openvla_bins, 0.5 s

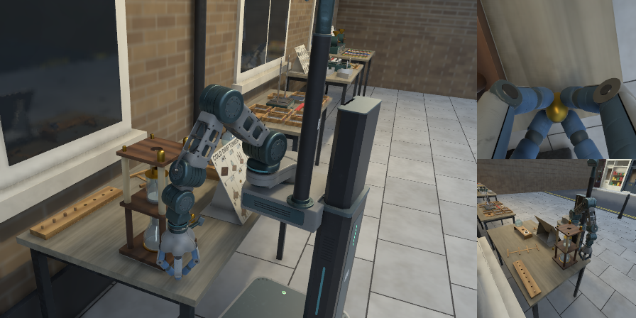R -185 342 1202, -7 89 45, 12 45 -88, 18, tips 0 -18 158, 19 0 157, 0 20 158, -19 0 158. Base. Camera 835, 6 -92 -39

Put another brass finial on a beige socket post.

131 48 93 124 182 150 5 128 128 128 128 128 128 128 128 128 128 128 128 128 128 128
